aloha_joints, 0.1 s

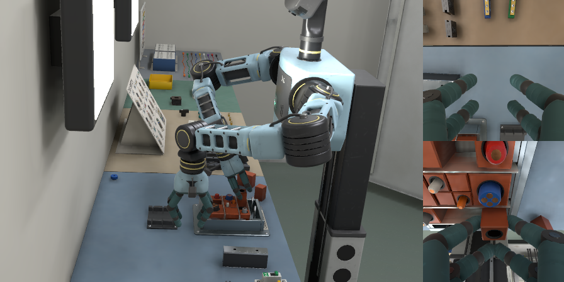R joints 75 26 -111 119 -87 72 0, 196 -44 963, -46 -1 -89, 2 -100 0, 23, tips 19 -19 131, 19 21 131, -19 6 126, -19 -5 126. L joints 108 76 -121 125 -95 76 48, 380 296 1050, 0 1 -100, 100 -1 0, 38, tips 19 27 131, 19 -27 132, -19 -27 131, -19 26 131. Torso joints 844. Base. Camera 436 1490 1722, -8 -93 -36, -100 6 6
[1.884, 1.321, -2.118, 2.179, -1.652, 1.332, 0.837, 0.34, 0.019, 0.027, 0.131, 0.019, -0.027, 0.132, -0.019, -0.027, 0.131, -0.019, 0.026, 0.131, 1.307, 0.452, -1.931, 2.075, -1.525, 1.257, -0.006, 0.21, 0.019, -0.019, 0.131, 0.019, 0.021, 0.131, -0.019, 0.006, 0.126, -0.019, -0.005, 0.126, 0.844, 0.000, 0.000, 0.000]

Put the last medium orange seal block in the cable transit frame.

[1.884, 1.321, -2.118, 2.179, -1.652, 1.332, 0.837, 0.34, 0.019, 0.027, 0.131, 0.019, -0.027, 0.132, -0.019, -0.027, 0.131, -0.019, 0.026, 0.131, 1.296, 0.448, -1.941, 2.063, -1.539, 1.248, -0.011, 0.07, 0.019, -0.002, 0.125, 0.019, -0.006, 0.120, -0.019, -0.002, 0.122, -0.019, 0.004, 0.121, 0.844, 0.000, 0.000, 0.000]
